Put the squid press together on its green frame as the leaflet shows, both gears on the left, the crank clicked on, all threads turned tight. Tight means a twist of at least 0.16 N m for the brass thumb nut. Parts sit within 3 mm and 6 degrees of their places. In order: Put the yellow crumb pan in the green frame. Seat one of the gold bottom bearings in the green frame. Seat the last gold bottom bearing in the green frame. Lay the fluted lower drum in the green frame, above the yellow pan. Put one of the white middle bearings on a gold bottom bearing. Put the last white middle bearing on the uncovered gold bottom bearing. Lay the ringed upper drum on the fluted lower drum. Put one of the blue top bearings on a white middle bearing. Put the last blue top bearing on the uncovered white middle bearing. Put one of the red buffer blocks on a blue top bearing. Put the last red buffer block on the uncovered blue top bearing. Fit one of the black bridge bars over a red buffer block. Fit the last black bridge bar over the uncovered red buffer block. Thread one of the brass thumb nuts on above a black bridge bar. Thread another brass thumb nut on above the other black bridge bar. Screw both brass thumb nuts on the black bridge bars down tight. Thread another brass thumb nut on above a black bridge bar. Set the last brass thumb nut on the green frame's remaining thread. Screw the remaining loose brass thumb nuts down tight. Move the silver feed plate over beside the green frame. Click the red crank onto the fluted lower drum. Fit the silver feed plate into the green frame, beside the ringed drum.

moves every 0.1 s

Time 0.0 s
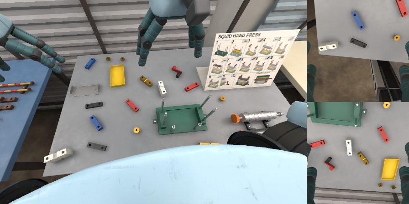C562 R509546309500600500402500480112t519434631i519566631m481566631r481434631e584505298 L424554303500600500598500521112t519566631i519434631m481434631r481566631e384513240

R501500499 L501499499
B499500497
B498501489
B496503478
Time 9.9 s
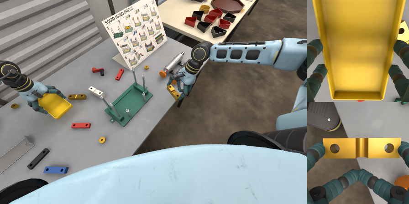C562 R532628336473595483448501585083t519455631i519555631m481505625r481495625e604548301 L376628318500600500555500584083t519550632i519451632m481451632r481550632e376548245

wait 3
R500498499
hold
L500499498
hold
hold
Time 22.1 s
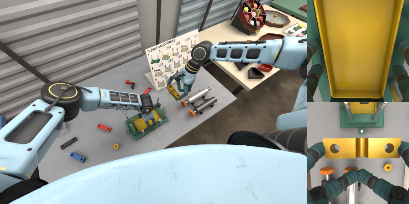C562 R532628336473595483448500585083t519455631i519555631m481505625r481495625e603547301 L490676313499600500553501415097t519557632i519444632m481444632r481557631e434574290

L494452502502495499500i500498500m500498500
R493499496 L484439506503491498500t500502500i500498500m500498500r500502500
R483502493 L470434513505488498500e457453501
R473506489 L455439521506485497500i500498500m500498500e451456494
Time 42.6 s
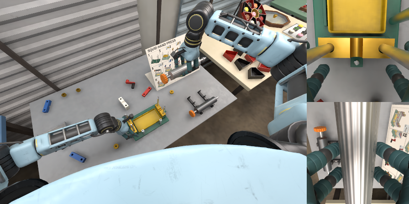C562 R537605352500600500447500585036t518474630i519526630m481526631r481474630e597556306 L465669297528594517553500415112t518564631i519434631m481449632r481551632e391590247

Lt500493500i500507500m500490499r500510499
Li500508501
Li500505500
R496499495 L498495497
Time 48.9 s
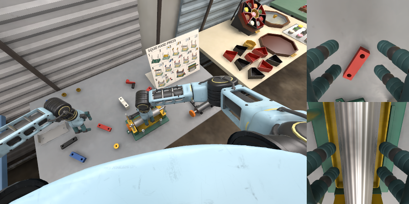C562 R489667313500600501447500585053t518465631i519534631m481534631r481466631e562587308 L405661301500600500484500599046t518531631i519469631m481469631r481531631e380576235

R502494499i500501500
R501485499
R502470500500498500500e505486508
R504454501500494500500i500499500e509478512
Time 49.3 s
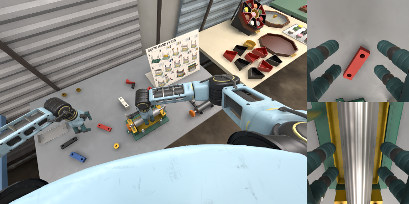C562 R490663313500600501447499585054t518465631i519535631m481535631r481465631e563586309 L405661301500600500484500599046t518531631i519469631m481469631r481531631e380576235

R510440507500488500500t500502500i500496500m500496500r500504500e515470515
R519432515499482499500t500507500i500490499m500490499r500510499
R530431525499476499500t500503500i500495500m500495500r500505500
R540436535499471499500t500499500i500501500m500501500r500499500
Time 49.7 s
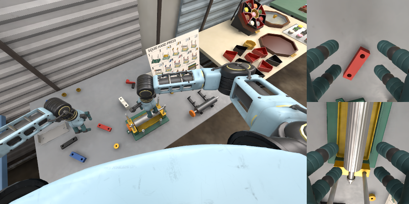C562 R494643318500600501433499574043t518470631i519529630m481529630r481471630e570575313 L405661301500600500484500599046t518531631i519469631m481469631r481531631e380576235

R549448543499467499500t500498501i500503501
R556463550499465499500
R559485553499465500500t500501500m500501500r500499500
R559508554500465500500
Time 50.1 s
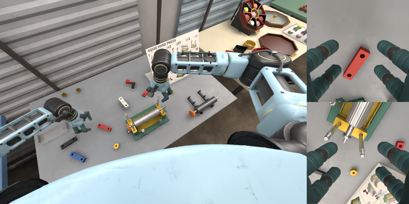C562 R510630333500600500410500545048t518468631i519532631m481532631r481468631e584566312 L405661301500600500484500599046t518531631i519469631m481469631r481531631e380576235

R554531549500467500500i500499500m500499501r500501501
R546548542500470499500m500499500e509507493
R535555532500475499500r500501500e499512497
R524553523501481499500e493514499
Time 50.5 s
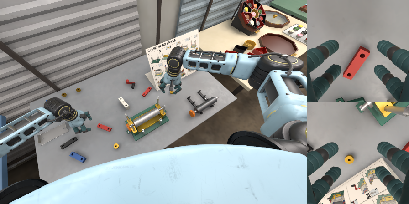C562 R525642347500600498401500512047t518469631i519531631m481531631r481469631e588567310 L405661301500600500484500599046t518531631i519469631m481469631r481531631e379576235

R515541513501487500500
R508524506
R504511501
hold
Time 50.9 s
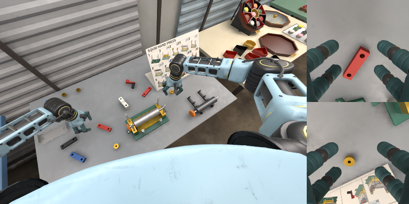C562 R529652351500600499400500500046t518469631i519531631m481531631r481469631e587570309 L405661300500600500484500599046t518531631i519469631m481469631r481531631e379576235

hold
hold
hold
hold
B500500503
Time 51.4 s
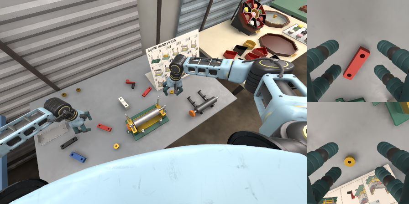C562 R529653351500600499400500500046t518469631i519531631m481531631r481469631e587570309 L405661301500600500484500599046t518531631i519469631m481469631r481531631e379576235

B499500511
B498500523
B496500535
B495499546
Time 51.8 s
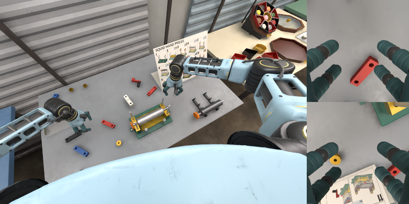C562 R529653351500600499400500500046t518469631i519531631m481531631r481469631e589570307 L405661300500600500484500599046t518531631i519469631m481469631r481531631e379576237

L500500498 B494499555
B494499563
B494500569
B493499573
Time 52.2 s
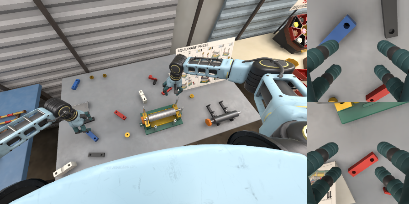C562 R529653351500600499400500500046t518469631i519531631m481531631r481469631e590570307 L405661300500600500484500599046t518531631i519469631m481469631r481531631e380576239

B492499575
B492499576
B493499574
B493499569
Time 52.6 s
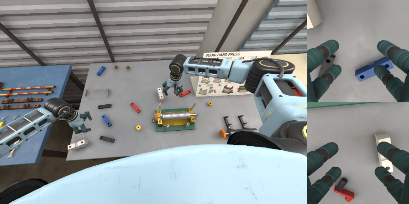C562 R529653351500600499400500500046t518469631i519531631m481531631r481469631e590570307 L405661301500600500484500599046t518531631i519469631m481469631r481531631e380576239

B494500563
B495500556
B496499547
B496499536
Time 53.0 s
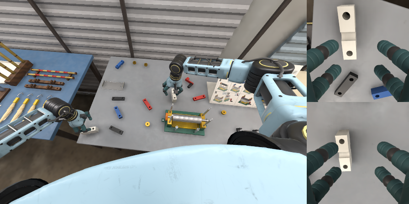C562 R529653351500600499400500500046t518469631i519531631m481531631r481469631e589570308 L406661301500600500484500599046t518531631i519469631m481469631r481531631e380576237

B497500524
B499500512
hold
hold
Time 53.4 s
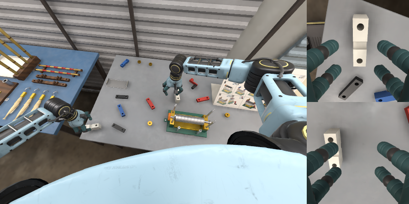C562 R529653351500600499400500500046t518469631i519531631m481531631r481469631e587570309 L405661301500600500484500599046t518531631i519469631m481469631r481531631e380576235

hold
hold
hold
R507503502 L500508499t500499500i500501500m500501500r500499500
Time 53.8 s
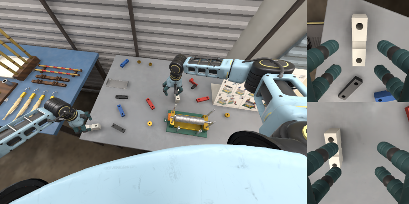C562 R529653351500600499400500500046t518469631i519531631m481531631r481469631e587570309 L405661301500600500484500599046t518531631i519469631m481469631r481531631e380576235

R516507507 L500517500t500494499i500509499m500508499r500492499
R526512514 L500525500t500497500i500503500m500503500r500498500
R533516517501500500500 L500528500t500492498i500513497m500513497r500487497
R533517516 L501527500t500499500i500501500m500501500r500499500
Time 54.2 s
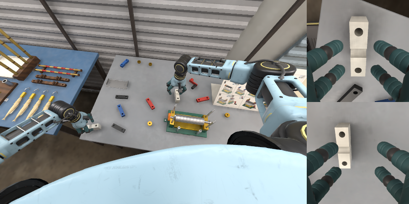C562 R537657355500600499400500500046t518469631i519531631m481531631r481469631e589571308 L405669301500600499484501599032t518525630i519477630m481477630r481523630e381579236

R528516513 L500522499t500492498i500512497m500512497r500488497
R518511508 L501514499t500502501i500496501m500496501r500504501
L500507498t500502501
Lm500493502r500507502
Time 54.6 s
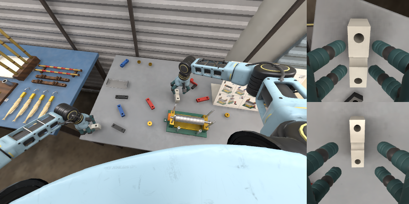C562 R543661358500600500400500500046t518469631i519531631m481531631r481469631e589572307 L405674301500600500484500599033t518525631i519476630m481476630r481524630e383582238

Lt500495501i500504501m500504501r500496501
Lt500496500i500502500m500502500r500498500
Lt500490497i500516496m500516496r500484496
Lt500495500i500504500m500504500r500495500
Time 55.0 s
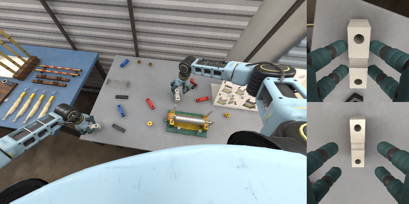C562 R543661358500600500400500500046t518469631i519531631m481531631r481469631e589572307 L405674301500600500484500599021t518519630i519482630m481482630r481519630e383582237

Li500503501m500503501
Lt500496499i500507498m500507498r500492498
Lt500486494i500523490m500523490r500477490
Lt500477488i500534479m500535479r500465479
Li500534479m500535479r500465479
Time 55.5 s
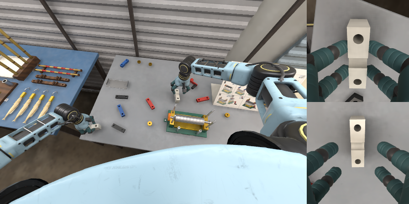C562 R543661358500600500400500500046t518469631i519531631m481531631r481469631e589572307 L405674301500600500484500599017t518517630i519483630m481483630r481517630e383582237

Li500534480
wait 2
R500509499t500502500i500495499m500496500r500504500 L501490500
R500518499t500508499i500486497m500487498r500513498 L502480502
R501527499t500504499i500493498m500493499r500507499 L509472511
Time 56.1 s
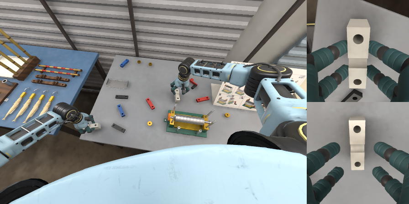C562 R543664359500600500400500500035t518473630i519524630m481525630r481475630e588574307 L405671301500600500484500599017t518517630i519483630m481483630r481517630e382581237

R501531498t500513497i500482495m500482495r500518495 L517468521
R501529499t500502500i500497500m500497500r500503500 L522473526
R501524499t500499502i500505502m500505502r500495502 L521481525
R501515499t500495502 L514490517
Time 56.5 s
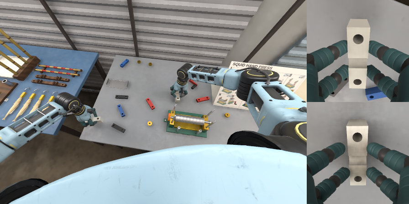C562 R543673358500600500400500500028t518476631i519521630m481521630r481479630e584578307 L411663309500600500484500599017t518517630i519483630m481483630r481517630e384582242

Ri500508502r500492502 L508495508
hold
Rt500506500i500495500m500494500r500506500
Rt500504499i500497499m500496499r500504499
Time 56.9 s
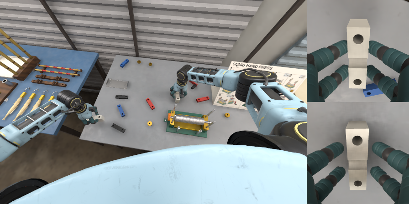C562 R543674358500600500400500500030t518477631i519524631m481524631r481476631e584579307 L413663311500600500484500599017t518517630i519483630m481483630r481517630e385582244

Rt500510497i500484495m500483495r500517495
Rt500505500i500496500m500495500r500505500
Rt500503501i500498501m500497501r500503501
Rt500504499i500493498m500491497r500509497
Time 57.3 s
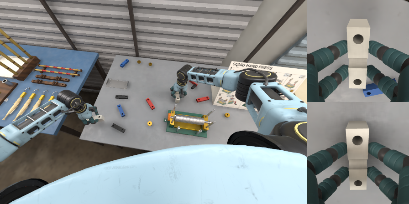C562 R543674358500600500400500500022t518481631i519519630m481519631r481481631e584579307 L413663311500600500484500599017t518517630i519483630m481483630r481517630e385582244

Rt500514494i500477490m500476489r500524489
Rt500523488i500465479m500464478r500535478
Ri500466480r500534479
Rt500521490i500467481r500534480
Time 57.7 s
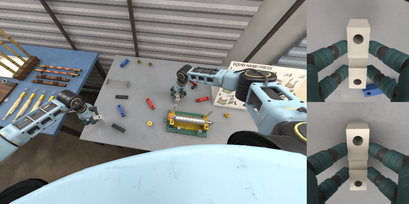C562 R543674358500600500400500500017t518483629i519517630m481517630r481483630e584579307 L413663311500600500484500599017t518517630i519483630m481483630r481517630e385582244

Rt500520490
hold
hold
hold
L500499499
hold
L499499499
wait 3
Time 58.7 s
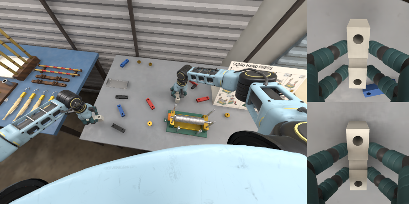C562 R543674358500600500400500500017t518483629i519517630m481517630r481483630e584579307 L412663311500600500484500599017t518517630i519483630m481483630r481517630e385582244

R500490499
R498479499500499500500e506488503
R490463499500495500500
R479450499500491500500
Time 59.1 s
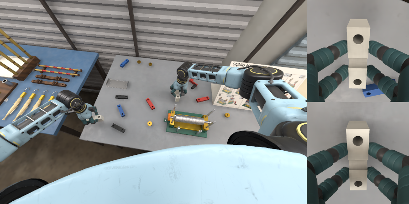C562 R541667358500600500400500497017t518483629i519517630m481517630r481483630e585576307 L412663311500600500484500599017t518517630i519483630m481483630r481517630e384582244

R466442499500487500500
R455438499500484500500
R447439498499481500500
R442440498499479500500e470480519
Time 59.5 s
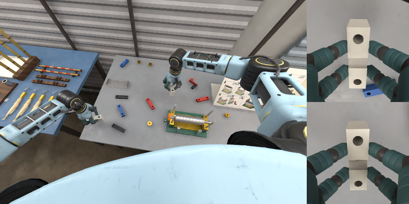C562 R527648358500600500402500480017t518483629i519517630m481517630r481484630e584570311 L412663311500600500484500599017t518517630i519483630m481483630r481517630e385582244

R439442498499478500500e464480519
R438444498500479500500e457480519
R438448498500480500500e455482515 L501499499
R440454498500483500500e450483513
